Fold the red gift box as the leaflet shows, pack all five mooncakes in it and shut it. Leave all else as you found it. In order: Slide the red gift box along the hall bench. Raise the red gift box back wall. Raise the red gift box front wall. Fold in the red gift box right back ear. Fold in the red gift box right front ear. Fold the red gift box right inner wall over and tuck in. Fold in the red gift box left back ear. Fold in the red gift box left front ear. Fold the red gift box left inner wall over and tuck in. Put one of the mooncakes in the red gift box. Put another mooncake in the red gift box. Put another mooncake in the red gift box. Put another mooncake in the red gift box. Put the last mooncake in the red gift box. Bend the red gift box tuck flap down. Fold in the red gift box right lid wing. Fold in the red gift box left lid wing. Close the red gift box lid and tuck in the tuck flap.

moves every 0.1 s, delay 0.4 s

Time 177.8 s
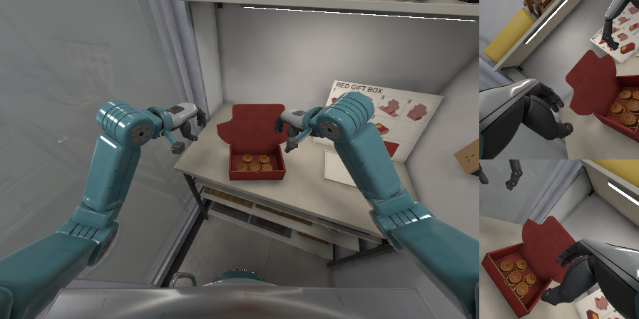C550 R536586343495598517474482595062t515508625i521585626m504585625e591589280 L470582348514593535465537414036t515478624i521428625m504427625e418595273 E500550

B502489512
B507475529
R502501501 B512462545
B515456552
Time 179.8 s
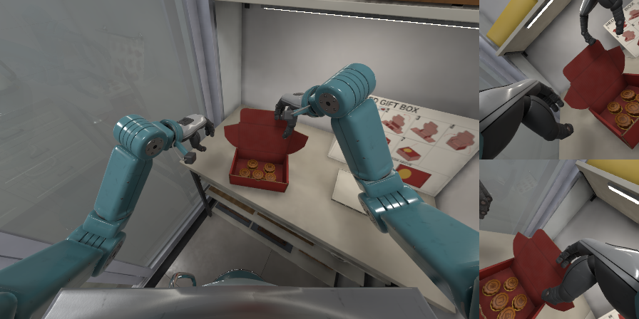C550 R534575352489598515489484598057t515510625i521583626m504583625e585584287 L477591342519594528469533411041t515481624i521425625m504425625e421599269 E500550

R500507511501505502500t500504500i500497500m500498500 L532541489490497492500e504504493
Rt500502500i500499500m500499500 L529539508490497492500e504497509
Ri500498500 L523535524491498493500e501490524
Ri500501500 L513522522494499495500e500491520
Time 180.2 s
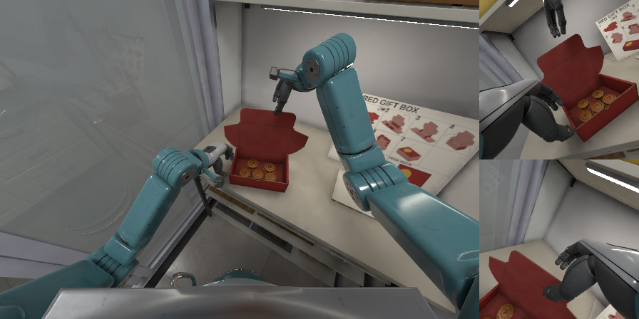C550 R532572369477596514516489598049t516515625i521578626m504578625e576576295 L493609331528595515477522405046t515483624i521423625m504422625e430607258 E500550

Le499496509
hold
hold
hold
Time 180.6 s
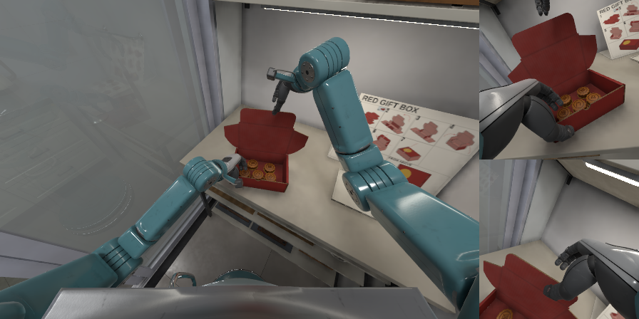C550 R532572370477596515518489598046t516516625i521577626m504577625e575576296 L505624335538593503482511402046t515483624i521423625m504422625e431606261 E500550

Ri500499500 L500500501
R500500501
hold
hold
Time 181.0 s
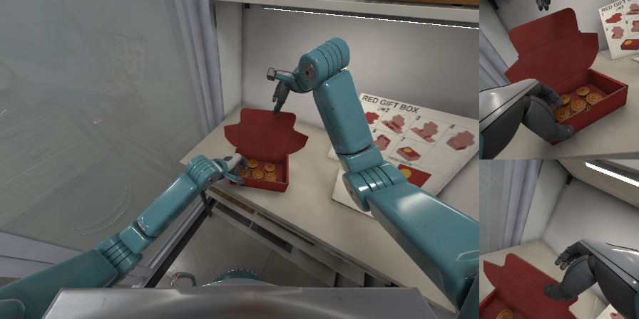C550 R532572370477596516518488598046t516516625i521578626m504577625e575576296 L505625336539592503482510402046t515483624i521423625m504422625e431605263 E500550

hold
Re506496501
Re516489502
R500500500e523484503
Re524481503
Re521481503
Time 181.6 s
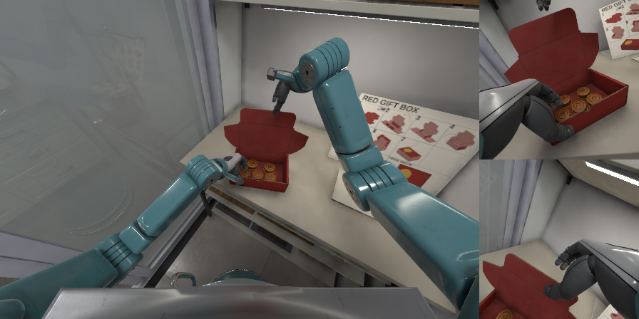C550 R532572370477596516518488598046t516516625i521577626m504577625e575576296 L505625336539592503482510402046t515483624i521423625m504422625e431605263 E500550

hold
hold
hold
R498511502t500503500i500497500m500497500 L504510501t500497500i500502500m501503500e499499502
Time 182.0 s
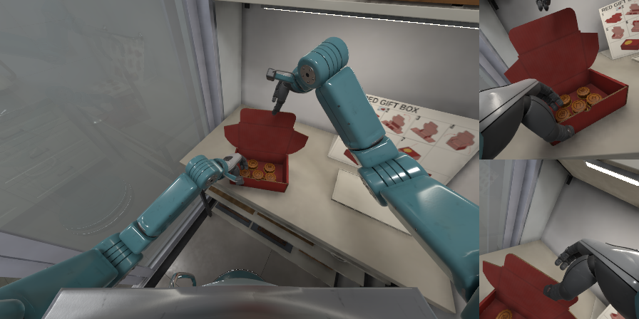C550 R532572370477596516518488598046t516516625i521577626m504577625e583570297 L505625336539592503482510402046t515483624i521423625m504422625e431605263 E500550

R495521503499499500500t500505500i500495500m500495500 L509520501t500491500i500508500m501509500e498498504
R494525504i500494500 L511524501500499500500t500488500i500512500m500512500e502500501
R494523504t499505500i500494500m500495500 L510522500t500489500i500512500m500512500
R496514502501500500500t499505500i500494500m500495500 L506513499t500491500i500507500m500505500
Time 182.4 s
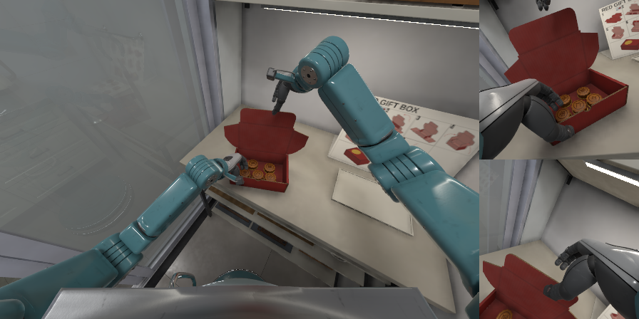C550 R532572370477596516518488598046t516516625i521577626m504577625e586567297 L505625336539592503482510402046t515483624i521423625m504422625e431605263 E500550

R499506500502500501500t500505500i500494500m500495500 L502505500t500497500i500505500m500505500
R500501499503500501500t500506500i500494500m500495500 Lt500497500i500503500
R500500499503500500500t500506500i500494500m500495500 Lt500498499m500502499
R500500499503500500500t500506500i500494500m500495500 Lt501489497i499508498m500505498
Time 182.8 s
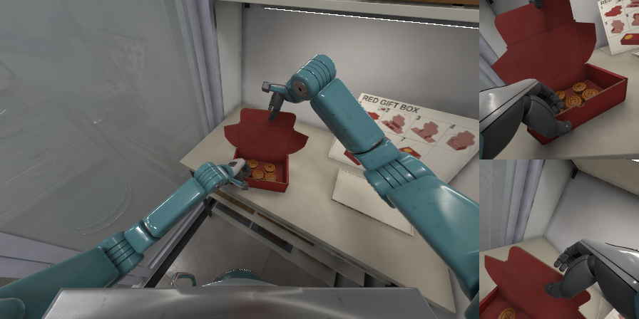C550 R530581371477596514517489598035t516521625i521571626m504572625e585571296 L509634337539592503483510402024t515473624i521434625m504434626e432605263 E500550

R500500499502500500500t500506500i500494500m500495500 Lt500499500i500501500m500501500
R500500499502500500500t500506499i500494499m500495500 Lt500494498i500505498m500503499
R500500499503500500500t500506499i500494499m500495500e505500497 Lt499505502i500497501m500498501
R501501498508500501500t500506500i500494500m500495500e509506493 Li500497501
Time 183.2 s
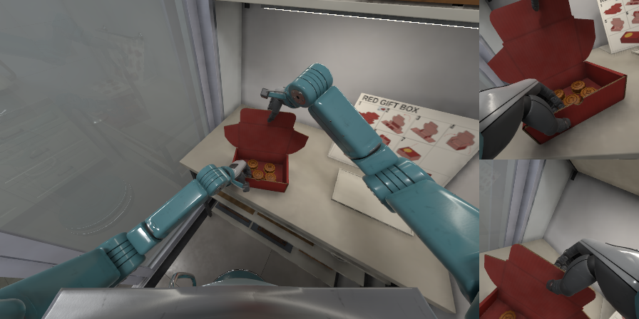C550 R529583371476595518517486598022t515528625i521564626m504566625e586573294 L510635337539592503483510402015t515468624i521438625m504438625e433605263 E500550

R501501497514501501500t500504500m500495500
R500502496517501501500t500504500i500495500m500495500
R500502497517500501500t499500500i500499499m500495500 L500499500
R500504498517500502500t500501500i500497499m500499500
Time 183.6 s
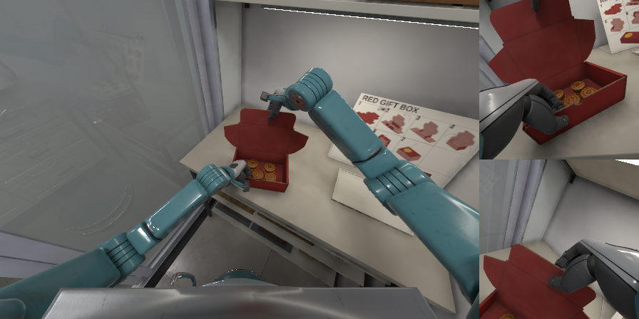C550 R529583371476595521517482597008t515535624i521556625m504560625e587574293 L510635337539592503483510402006t516463623i521443624m504441624e433605263 E500550

R501505500518499502500t501515495i499489496m500497498
R501506501519499502500t503528487i498480491m500493495
R501507502519499502500t505537480i497473486m501490494
R501509502517498501500e503515480
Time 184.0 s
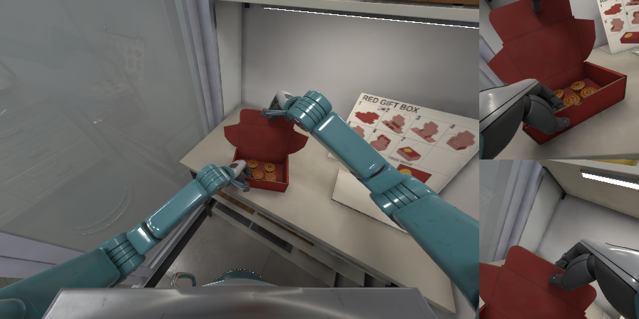C550 R530583371475587542518461590001t515537625i521554626m504554625e591580287 L510635337539592503483510402013t515467625i521439625m504439625e433605263 E500550

R502511501516497500500e502514481
R502512501515497500500t505534482e499516481
R502514502515497500500m499491495e494518480
R502519506516497500500e486521479
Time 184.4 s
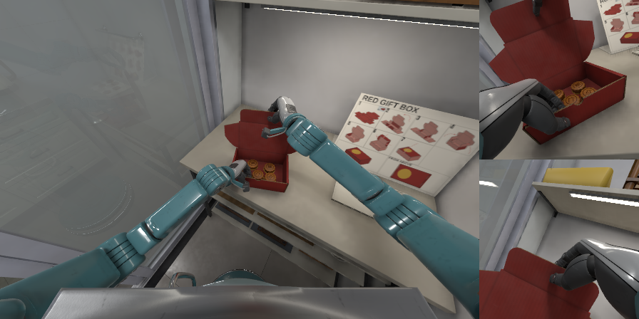C550 R530584371471572563519439577000t515539624i522553626m504552624e594588279 L510635337539592503483510402013t515467625i521439625m504439625e433605263 E500550

R503526509516497499500
R503531511511498498500
R503533512505499498500t505531483i497473486m500489494
R502524509
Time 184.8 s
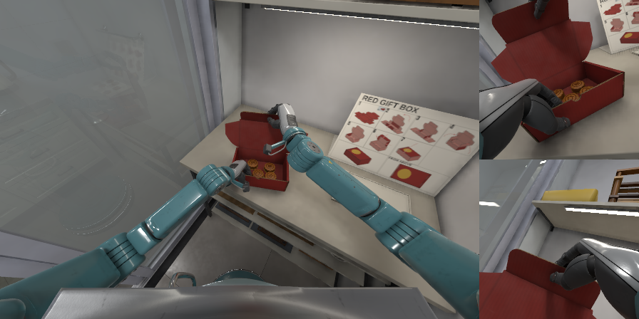C550 R530586372468556576516424562000t516541624i522553626m506552624e594594271 L510635337539592503483510402013t515467625i521439625m504439625e433605263 E500550

Ri497476487m500487494 Li500501500
R500499493497501500500
R499486483494501501500
R498481478491500502500
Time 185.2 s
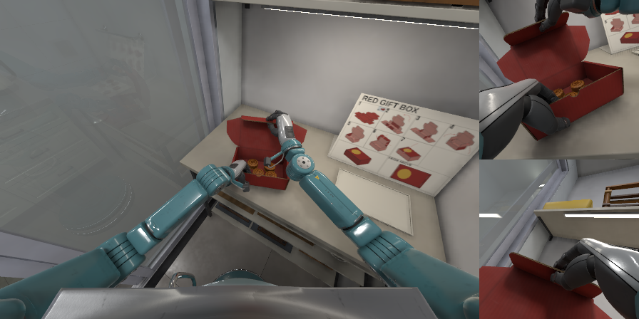C550 R531594376466542584512413548000t514541624i521552626m504555624e584602264 L510635337539592503483510402014t515467625i521438626m504439625e433605263 E500550

R497482478490500502500
R498490486
Rt507534481m503490494
R500500499499500500500
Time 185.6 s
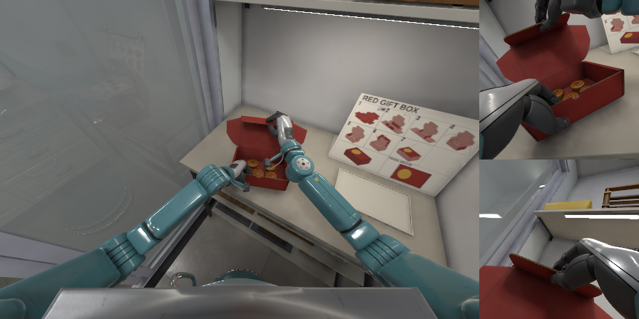C550 R530592373466543584513414549000t514540624i521551625m502554624e585603263 L510635337539592503483510402014t515468625i521439626m504439625e433605263 E500550

hold
hold
hold
hold
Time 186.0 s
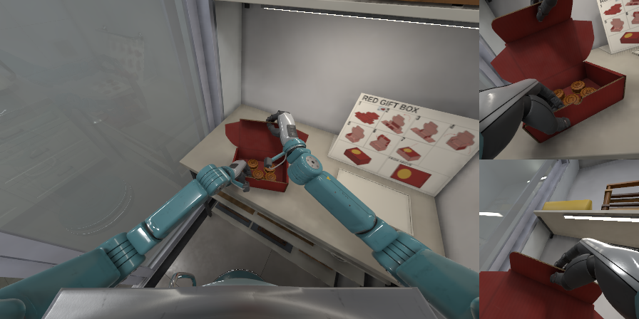C550 R529588367465549580514419557000t515540624i521551625m502552624e592600263 L510635337539592503483510402014t515468625i521439626m504439625e433605263 E500550

hold
L499500500
hold
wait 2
Rt503518493i498487495m500495498 Lt500505500i500495500m500495500
